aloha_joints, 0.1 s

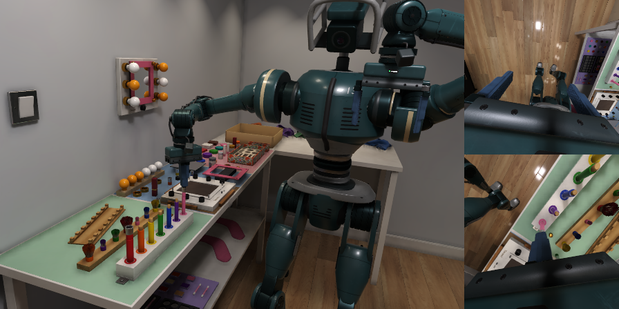R joints -33 71 27 126 75 -90 -34, 299 -399 150, 3 6 -100, 87 -49 0, 0. L joints 133 43 -102 107 -55 98 -117, 379 173 438, 0 0 -100, 0 -100 0, 110. Torso joints 457. Base. Camera 1166 226 556, -85 -45 -27, -48 88 5
[2.320, 0.754, -1.788, 1.860, -0.968, 1.715, -2.050, 1.00, -0.582, 1.248, 0.477, 2.199, 1.317, -1.575, -0.601, 0.00, 0.457, 0.000, 0.000, 0.000]

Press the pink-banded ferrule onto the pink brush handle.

[2.319, 0.749, -1.788, 1.855, -0.969, 1.715, -2.050, 1.00, -0.583, 1.251, 0.434, 2.182, 1.295, -1.535, -0.606, 0.00, 0.457, 0.000, 0.000, 0.000]
